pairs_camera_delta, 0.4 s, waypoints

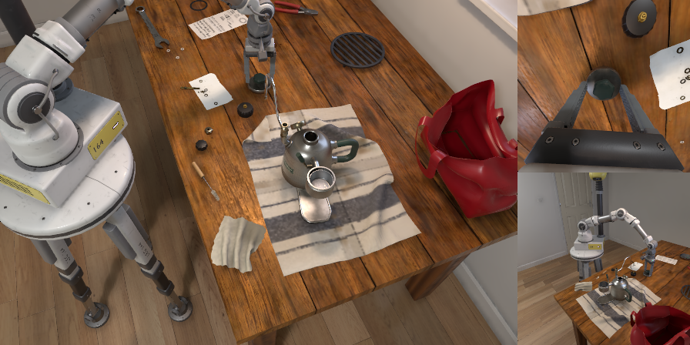R 3 -290 1302, 0 57 82, -100 0 0, 62. Camera 932, 0 -57 -82

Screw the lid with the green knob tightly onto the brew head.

position x=+0 y=+0 z=+0 grip=-41
